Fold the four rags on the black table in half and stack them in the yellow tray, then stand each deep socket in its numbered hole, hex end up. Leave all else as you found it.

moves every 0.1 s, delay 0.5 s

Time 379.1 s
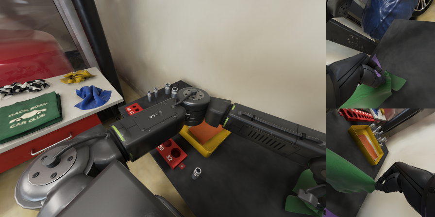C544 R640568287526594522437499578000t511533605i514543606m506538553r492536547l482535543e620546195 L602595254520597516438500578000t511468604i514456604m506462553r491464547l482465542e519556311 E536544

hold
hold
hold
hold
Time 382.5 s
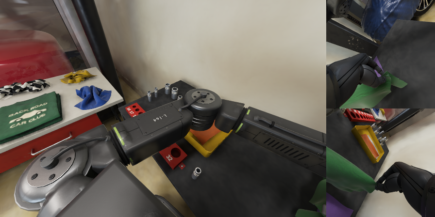C544 R645567281526594521437500578000t511533605i514543606m506538553r492536547l482535543e619546191 L606594249520597516437500578000t511468604i514456604m506462553r491464547l482465542e524553305 E536544

R483521519 L483523519
R481522521 L482523520
R481523521 L482523520
R481524521 L482522519
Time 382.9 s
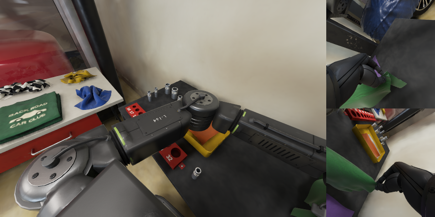C544 R644571282527594521437500578000t511533605i514543606m506538553r492536547l482535543e619547191 L605598250520597516438500578000t511468604i514456604m506462553r491464547l482465542e523555306 E536544

R482525521 L483523519e483522515
R482525521 L483522518e483522514
R482525521 L484523519501499500500e484522512
R482525521 L484523518
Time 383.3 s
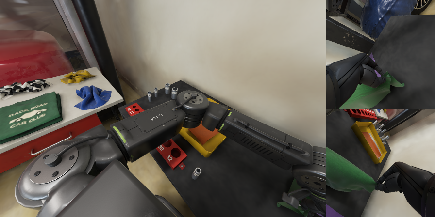C544 R640579288527594521437500578000t511533605i514543606m506538553r492536547l482535543e620549193 L601606256520597516437501578000t511468604i514456604m506462553r491464547l482465542e519559311 E536544

R482525520 L484523518
R482525520 L484522517
R482525520 L487516513
R482525521e500505519 L491510509
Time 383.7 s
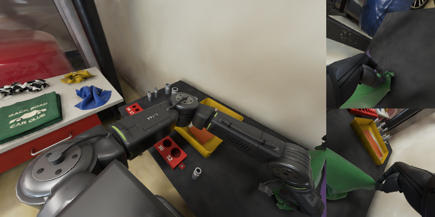C544 R635587294527594521437500578000t511533605i514543606m506538553r492536547l482535543e620551197 L596613262520597516437501578000t511468604i514456604m506462553r491464547l482465542e513565316 E536544

R482525521 L495505505
R482524521 L497503503
R482524520
R482525520 L497501502
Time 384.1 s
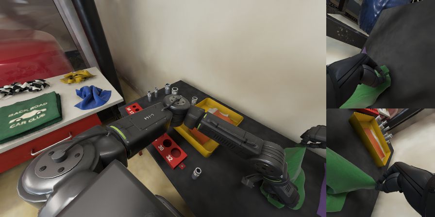C544 R629595301527594521437500578000t511533605i514543606m506538553r492536547l482535543e621553201 L591620268520596517437500578000t511468604i514456604m506462553r491464547l482465542e508570320 E536544

R482525520 L497501502
R482525520 L497501502
R481525521 L497501502
R481525521 L497501501
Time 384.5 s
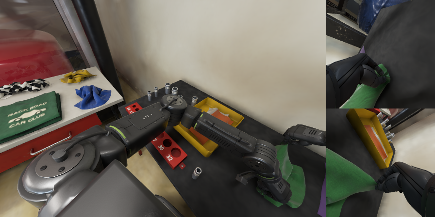C544 R624602307527594521437500578000t511533605i514543606m506538553r492536547l482535543e620554207 L590621269520597517437500578000t511468604i514456604m506462553r491464547l482465542e506571322 E536544

R482524521 L497501501
R482524520 L497501501
R483522518 L498501501
R485520516
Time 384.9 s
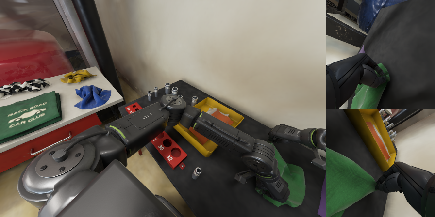C544 R619610314527594521437500578000t511533605i514543606m506538553r492536547l482535543e620557214 L589622270520597517437500578000t511468604i514456604m506462553r491464547l482465542e505571322 E536544

R488516513 L498500501
R491511510
R493507506
hold
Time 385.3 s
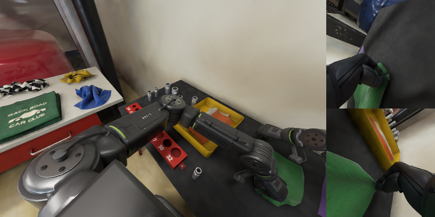C544 R614618320527594521437500578000t511533605i514543606m506538553r492536547l482535543e618561221 L589623271520597517437500578000t511468604i514456604m506462553r491464547l482465542e505571322 E536544

hold
hold
R499499500
hold
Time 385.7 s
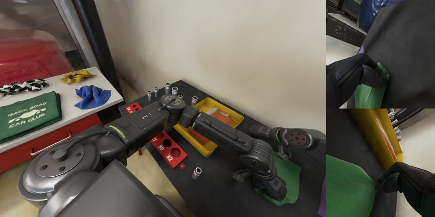C544 R611623325527594521437500578000t511533605i514543606m506538553r492536547l482535543e616564226 L589623271520597517437500578000t511469604i514456604m506462553r491464547l482465542e504571322 E536544

hold
R498499501t503513495i502489495m500499502r500499501l500500501
Rt502507498i500495498m500498506r500499503l501498504e499497503
R497499502t502496499i499506499m500500507r500498507
R497499502t502500500i499501500m500501506r500499505l500499503
R497497502t502494499i499507499m500500505
R498496501t501488499i499512499r500500502l500500501
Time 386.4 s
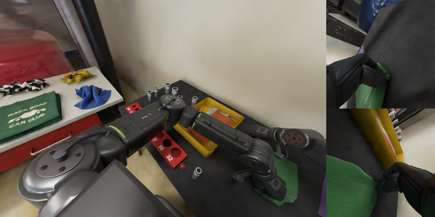C544 R610624325527594521437500578000t511533605i514543606m506538553r492536547l482535543e616564227 L589623271520597517437500578000t511469604i514456604m506462553r491464547l482465542e504571322 E536544

R499496500t501483498i499514499l500500501
Rt500489500r500500502l500500501
Rt499496501r500500502l500500501
Rt499500501i500501501l501499502
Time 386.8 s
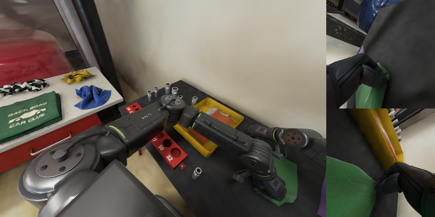C544 R609624326527594522437500578000t512531605i514547605m506537560r492534552l482534547e615564228 L589623271520597517437500578000t511469604i514456604m506462553r491464547l482465542e504572322 E536544

hold
Rl500500501
R499498499i500501500l500500501
R499496499
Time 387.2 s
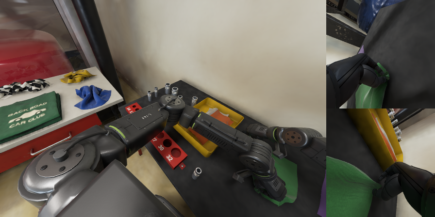C544 R609623326527594521437500578018t513518604i513560605m506536563r492534554l482534548e615563228 L589623271520597517437500578000t511469604i514456604m506462553r491464547l482465542e504572322 E536544

R499492499t500498500i500502500
R499488498
R500484497t500497500i500502500
R503481494t500497500i500503500
R507481491t500498500i500502500
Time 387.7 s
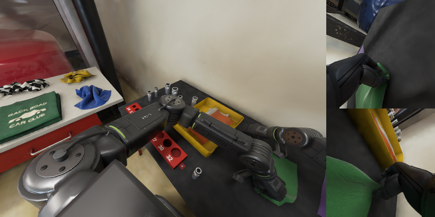C544 R609623326527594521437500578018t513517605i513561606m506536563r492534556l482533550e615563228 L589623271520597517437500578000t511469604i514456604m506462553r491464547l482465542e504572322 E536544

R512485486t500497500i500503500
R514492483
R516498480t500497500i500502500
R517501480i500502500
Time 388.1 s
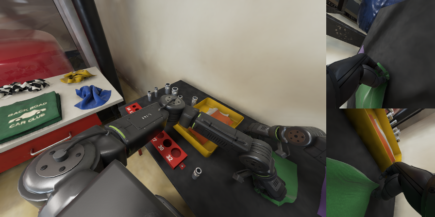C544 R610620325527594522437500578021t513516605i513563606m506536563r492534556l482533550e616562227 L589623271520597517437500578000t511469604i514456604m506462553r491464547l482465542e504572322 E536544

R516502481t500498500
R513503483
R510503486
R508502490
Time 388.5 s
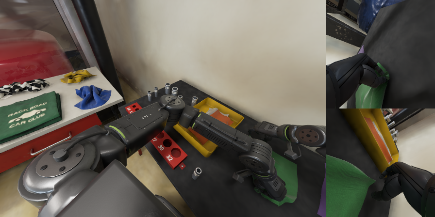C544 R613616322527594522437500578026t512513605i513566606m506536563r492534556l482533550e617560223 L589623271520597517437500578000t511469604i514456604m506462553r491464547l482465542e504572322 E536544

R505500494
hold
hold
hold
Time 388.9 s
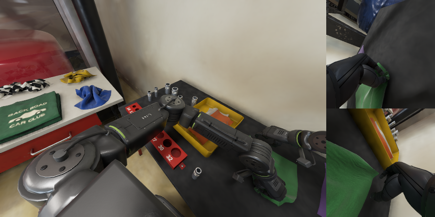C544 R618616316527594522437500578029t512511605i513568605m506536563r492534556l482533550e619561217 L588623271520597517437500578000t511469604i514456604m506462553r491464547l482465542e504572323 E536544

hold
R498501500
R498503500e499500501
R498506500e499501503
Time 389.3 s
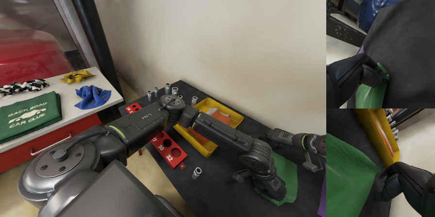C544 R620617314527594522437500578029t512510605i513568605m506536563r492534556l482533550e619562215 L588623271520597517437500578000t511469604i514456604m506462553r491464547l482465542e504572323 E536544

R499508500i500501500e499502503
R498511500e499504504
R498513500
R498513500
R499511500
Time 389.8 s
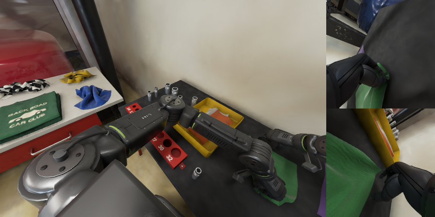C544 R621618314527594521437500578029t512510605i513568605m506536563r492534556l482533550e619562215 L588623271520597517437500578000t511469604i514456604m506462553r491464547l482465542e504572322 E536544

R499509500
R499506500
hold
hold
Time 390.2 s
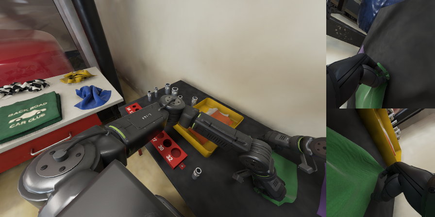C544 R620622314527594521437500578029t512510605i513569605m506536563r492534556l482533550e619563216 L588623271520597517437500578000t511469604i514456604m506462553r491464547l482465542e504572322 E536544

R499500499
hold
hold
R498500499
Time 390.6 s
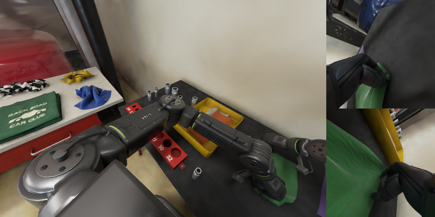C544 R620624314527594522437500578029t512510605i513569605m506536563r492534556l482533550e618564216 L588623271520597517437500578000t511469604i514456604m506462553r491464547l482465542e504572322 E536544

R497501498
R496502498
R497502499
R498503500
R499503501
R500503501
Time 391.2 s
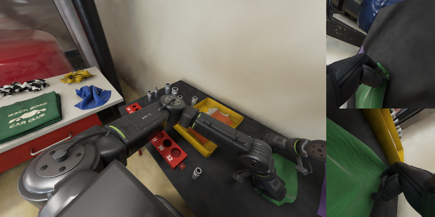C544 R620625314527594521437500578029t512510605i513569605m506536563r492534556l482533550e618565216 L588623271520597517437500578000t511469604i514456604m506462553r491464547l482465542e504572322 E536544

R500503501
R500503500500500500500
hold
Rt501500500
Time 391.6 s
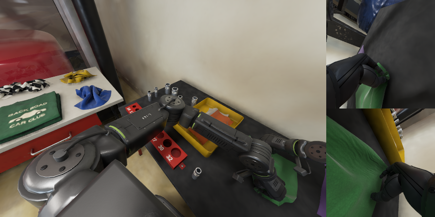C544 R620626313527594521437500578029t512510605i513569605m506536563r492534556l482533550e618565216 L588623271520597517437500578000t511469604i514456604m506462553r491464547l482465542e504572323 E536544

hold
Ri500501500
R500502500
hold
hold
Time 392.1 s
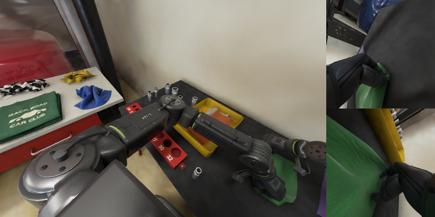C544 R620626314527594522437500578030t512510604i513568605m506536563r492534556l482533550e619565216 L589623271520597517437500578000t511469604i514456604m506462553r491464547l482465542e505572323 E536544

Rt500503500i500497500
Rt501509499i501491499m500500498r500500498l500500498
R500503500t501515498i501485498m500500497
Rt501517498i501484498r500500497l501500498
Rt502516498i502486498m500500497l501500498
Rt501509499i501492499m500500497r500500498
Rt501505499i501495499m500500498
Rt501498500i500501500m500500501r500500501l500500501
Rt501493501i500506501
Rt500491502i499508502r499501503
